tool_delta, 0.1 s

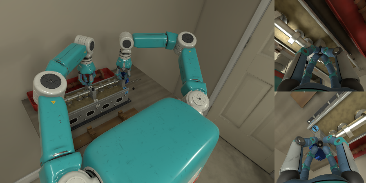R -11 566 793, 0 100 0, -72 0 70, 21, tips 0 -17 123, 17 0 123, 0 17 123, -17 0 123. L -190 568 714, 0 100 1, -68 -1 74, 9, tips 0 11 123, 11 0 124, 0 -11 123, -12 0 123. Base. Camera 732, 8 64 76, 99 -12 0

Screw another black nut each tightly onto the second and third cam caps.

R500500500500499445499t500500500i500500500m500500500r500500500 L500500500500501557491t500493496i488500494m500512494r511500494 B500500500
